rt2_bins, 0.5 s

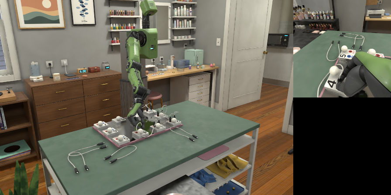R 582 -659 887, 57 -2 -82, -19 -98 -11, 0, tips 17 37 123, 16 57 124, 7 45 62, -10 43 55. Base. Camera 1385 -1508 1415, -64 71 -29, 75 66 -2

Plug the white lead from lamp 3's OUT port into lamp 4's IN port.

0 130 125 131 129 128 128 255 127 113 135 125 142 136 128 128 128 128 128 128 128 128 128
